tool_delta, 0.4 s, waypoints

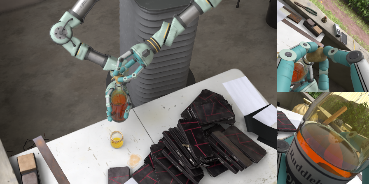R -45 1362 945, -3 0 -100, -100 0 3, 58, tips 0 -39 153, 30 21 147, -30 20 148. L -35 1186 998, -75 34 -56, -50 -85 15, 17, tips 0 9 146, 18 -9 149, -18 -9 149. Camera 1491, 3 79 61, 100 -3 0

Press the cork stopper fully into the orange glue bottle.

R501500500500499500485t500519498i492489499m509489499 L497494502501500500485t500497499i491502497m508503498
